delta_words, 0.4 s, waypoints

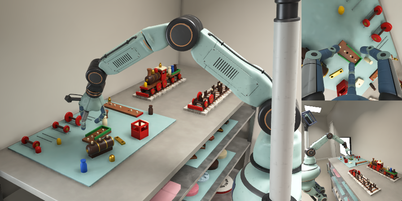R -248 582 1173, -25 92 31, 27 -24 93, 56, tips 0 -42 147, 28 16 147, -29 17 147. Base. Camera 683, 0 39 92, 100 -1 0

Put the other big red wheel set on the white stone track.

R left 16 down 4 away 33 ccw 2 close 27t500519500i490494500m510494500 B500500500
